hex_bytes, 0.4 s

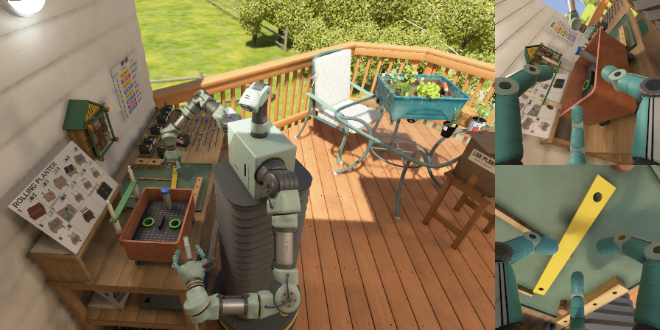R -435 1126 1415, 0 100 0, 99 0 12, 50, tips 0 -33 134, 29 16 134, -29 16 134. L -218 922 685, -31 0 95, 82 50 27, 67, tips 0 42 146, 36 -21 147, -36 -21 146. Base. Camera 1999, 0 61 79, 100 -1 0

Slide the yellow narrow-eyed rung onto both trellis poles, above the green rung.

8028128C1800800800A51800800800800800800800800800800800800800800800866800800800800800800800800800800800800
